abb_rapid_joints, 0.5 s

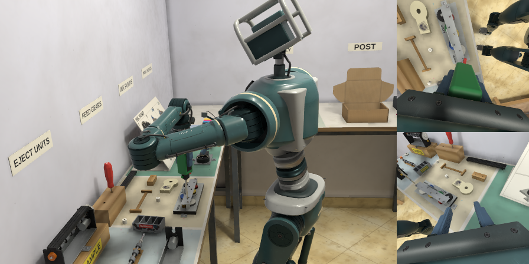R joints 36 60 -53 114 -96 43 -28, 449 -140 133, 33 69 -64, 90 -43 0, 51. L joints 77 48 -74 130 -92 99 -16, 334 155 211, 0 -2 -100, -99 12 0, 42. Torso joints 485. Base. Camera -424 1265 780, 50 -80 -32, -86 -51 -6
T_ROB_R: MoveAbsJ [36.3,59.8,-53.1,114.4,-96.2,42.6,-27.8], vmax, fine, tool0;
T_ROB_R: g_MoveTo 50.8;
T_ROB_L: MoveAbsJ [77.2,48.2,-74.2,130.4,-92.4,99.1,-15.8], vmax, fine, tool0;
T_ROB_L: g_MoveTo 41.8;
Set_torso [485.4];
Set_base [0.0,0.0,0.0];

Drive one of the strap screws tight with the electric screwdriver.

T_ROB_R: MoveAbsJ [36.3,59.7,-53.1,114.3,-96.2,42.7,-27.8], vmax, fine, tool0;
T_ROB_L: MoveAbsJ [76.1,48.4,-75.0,130.3,-94.1,98.2,-16.3], vmax, fine, tool0;
T_ROB_L: g_MoveTo 32.0;
